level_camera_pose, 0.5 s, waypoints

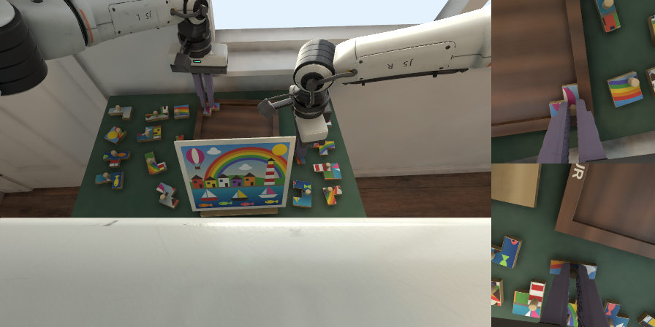R 141 495 304, 12 99 2, -11 -1 99, 10. L -110 482 458, -1 100 0, -100 -1 3, 10. Base. Head 0 62. Camera 522, 0 88 47, 100 0 0
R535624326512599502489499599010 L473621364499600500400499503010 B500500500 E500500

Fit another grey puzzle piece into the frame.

R535623326512599502489499599000 L473620365499600500400499503025 E499500
